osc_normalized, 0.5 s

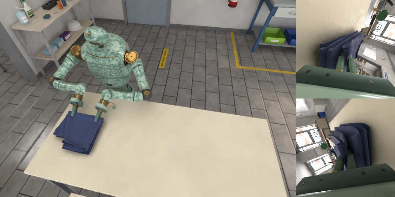R 600 -98 68, 89 2 -45, -45 0 -89, 11. L 607 89 65, 88 -17 -45, 45 -2 89, 8. Base. Camera 1216 640 1106, -64 -17 -75, -22 97 -3

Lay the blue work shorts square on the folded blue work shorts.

[0.008, -0.004, 0.083, 0.010, -0.011, 0.014, 0.46, -0.002, 0.002, 0.062, -0.011, 0.007, 0.006, 0.46, 0.000, 0.000, 0.000]
